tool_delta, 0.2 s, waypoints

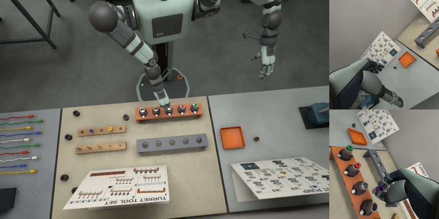R -3 886 349, -1 100 1, 42 1 -91, 12, tips 12 27 104, 20 51 105, 5 52 105, -8 36 47. L 415 732 462, 0 100 0, -23 0 97, 81, tips 13 10 103, 18 -89 104, 3 -89 105, -11 -90 102. Base. Camera 1087, 0 94 34, 100 0 0

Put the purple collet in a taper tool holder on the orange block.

R523507517499500498488t501510497i499495498m500494498r500500500 L501500500500500500500 B500500500
